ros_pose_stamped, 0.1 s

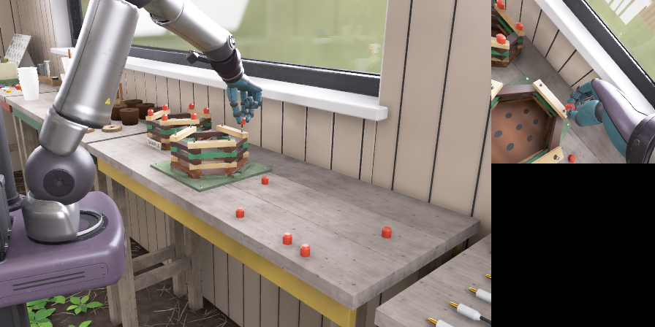R 516 313 142, 3 3 -100, 81 59 4, 9, tips 15 40 124, 23 66 126, 4 62 125, -10 40 66, -22 39 60. Base. Camera 91 -819 422, 34 88 -32, 93 -36 -1
pose: {position: {x: 0.5164, y: 0.3130, z: 0.1421}, orientation: {x: 0.454, y: 0.891, z: 0.019, w: 0.005}}
gripper: {position: 0.0087}
thumb: {thumb_x: 0.0152, thumb_y: 0.0403, thumb_z: 0.1240}
index: {index_x: 0.0227, index_y: 0.0659, index_z: 0.1258}
middle: {middle_x: 0.0039, middle_y: 0.0620, middle_z: 0.1250}
ring: {ring_x: -0.0100, ring_y: 0.0398, ring_z: 0.0663}
little: {little_x: -0.0216, little_y: 0.0392, little_z: 0.0597}
base: {forward: 0.0000, left: 0.0000, turn_left: 0.000}

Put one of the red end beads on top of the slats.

pose: {position: {x: 0.5154, y: 0.3121, z: 0.1337}, orientation: {x: 0.454, y: 0.891, z: 0.019, w: 0.005}}
gripper: {position: 0.0000}
thumb: {thumb_x: 0.0154, thumb_y: 0.0533, thumb_z: 0.1189}
index: {index_x: 0.0218, index_y: 0.0587, index_z: 0.1239}
middle: {middle_x: 0.0038, middle_y: 0.0562, middle_z: 0.1221}
ring: {ring_x: -0.0101, ring_y: 0.0404, ring_z: 0.0663}
little: {little_x: -0.0214, little_y: 0.0393, little_z: 0.0597}
base: {forward: -0.0001, left: 0.0000, turn_left: 0.000}
